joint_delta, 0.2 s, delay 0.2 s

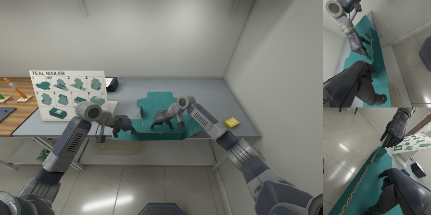R joints 18 53 -60 68 72 -72 -57, 529 4 813, 8 1 -100, 1 100 1, 73, tips 15 -14 122, 15 105 124, 6 44 74, -10 40 66, -21 39 59. L joints 56 44 -65 103 59 -90 -44, 455 194 856, 9 18 -98, -36 92 14, 42, tips 15 -7 125, 16 -85 126, 6 -44 74, -10 -40 66, -22 -39 60. Torso joints 532. Base. Camera 110 1 1396, 71 0 -71, 1 -100 0

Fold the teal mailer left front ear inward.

R497491496484496508489484t502518504i500486503m500500500r500500500l500500500 L379546534445546483613501t501500500i499497499m500500500r500500500l500500500 B500500500
